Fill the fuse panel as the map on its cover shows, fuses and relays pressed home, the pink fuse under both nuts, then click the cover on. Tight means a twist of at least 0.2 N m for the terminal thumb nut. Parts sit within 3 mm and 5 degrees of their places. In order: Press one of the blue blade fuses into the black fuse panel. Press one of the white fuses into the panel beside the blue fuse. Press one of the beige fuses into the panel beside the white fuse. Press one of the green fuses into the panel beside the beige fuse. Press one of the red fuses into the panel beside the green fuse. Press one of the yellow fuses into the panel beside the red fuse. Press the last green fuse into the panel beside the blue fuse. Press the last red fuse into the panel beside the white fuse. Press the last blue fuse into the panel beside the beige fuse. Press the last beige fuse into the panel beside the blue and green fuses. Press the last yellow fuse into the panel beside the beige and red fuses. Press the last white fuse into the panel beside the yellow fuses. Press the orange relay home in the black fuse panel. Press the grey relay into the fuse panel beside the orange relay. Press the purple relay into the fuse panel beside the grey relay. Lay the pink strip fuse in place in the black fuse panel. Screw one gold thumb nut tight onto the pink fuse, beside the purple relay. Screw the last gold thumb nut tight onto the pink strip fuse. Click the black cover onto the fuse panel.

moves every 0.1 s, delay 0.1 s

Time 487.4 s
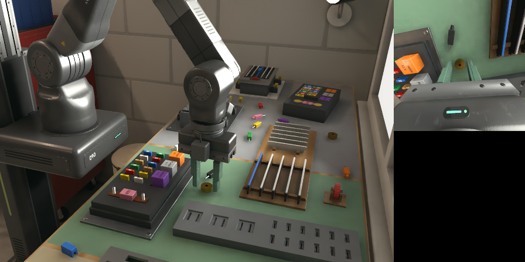C526 R504614415500600500591500459035e470477451

hold
hold
R499498500
R499490500
R499480500
R495468498
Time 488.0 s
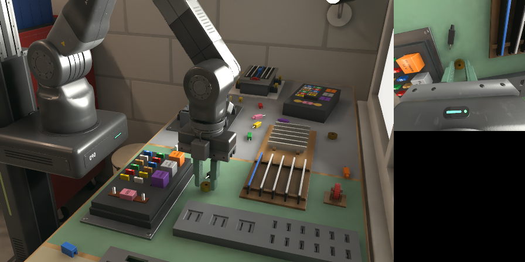C526 R504613415500600500591500459024e469476451

R490462494500499500500
R484467490500493500500
R479477487500486500500
R476487484500480500500
R474492483500477500500
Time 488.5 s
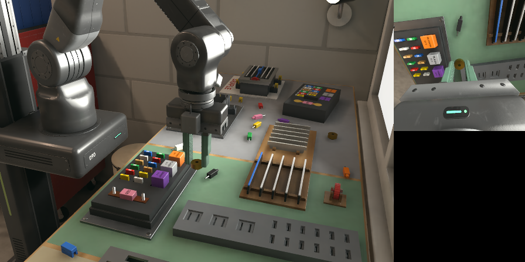C526 R497597410500600500595500469024e456468454

R472496482500476500500
R469498480500476500500
R470500481500476500500
R473501483499476500500
R475503484499480501500
